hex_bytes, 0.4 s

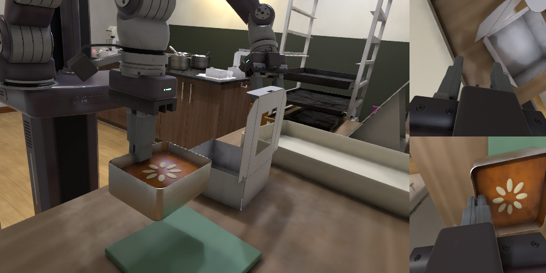R -85 177 405, -1 100 0, 83 1 -56, 3. L 174 136 672, 14 86 -48, -96 1 -27, 45. Base. Camera 312, 3 33 94, 100 -9 0

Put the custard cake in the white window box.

AEE7907EA8008057BFF3C800800800800800800854800800800
